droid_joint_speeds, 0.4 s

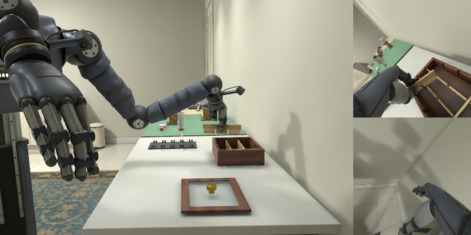R joints 78 32 -75 100 48 -84 65, 603 -96 243, 0 0 -100, 100 0 0, 96, tips 15 -12 123, 21 106 124, 4 106 125, -13 107 122, -28 104 102. L joints -1 37 45 91 -12 -103 65, 261 732 118, -3 6 -100, 46 -89 -7, 0, tips 15 -40 124, 23 -54 125, 6 -54 125, -10 -42 56, -22 -41 51. Torso joints 716. Base. Camera 983 -268 354, -69 70 -15, 72 70 -3

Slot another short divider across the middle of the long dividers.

[0.00, 0.00, 0.00, 0.01, 0.00, 0.00, 0.00, 0.00, 0.000, 0.000, 0.000, 0.000, 0.000, 0.000, 0.000, 0.000, 0.000, 0.000, 0.000, 0.000, 0.000, 0.000, 0.000, 0.75, 0.13, -0.52, -0.83, -0.34, -0.13, 0.58, 1.00, 0.000, 0.000, 0.000, 0.000, 0.000, 0.000, 0.000, 0.000, 0.000, 0.000, 0.000, 0.000, 0.000, 0.000, 0.000, 0.000, 0.000, 0.000, 0.000]
